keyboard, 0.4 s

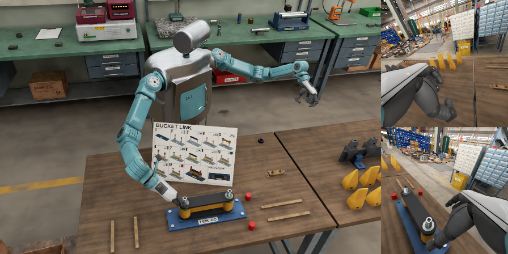R -37 938 717, 38 87 32, 64 0 -77, 66, tips 15 -9 124, 15 102 124, 6 44 74. L 644 856 1287, -28 89 -36, -77 2 64, 28, tips 16 -17 107, 16 -77 107, 7 -43 74. Base. Camera 1118, 1 62 79, 100 -2 0

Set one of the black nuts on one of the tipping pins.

R> a38 f2 w49 k3 q1 j3 x28 thumb 0 13 0 index 0 -17 0
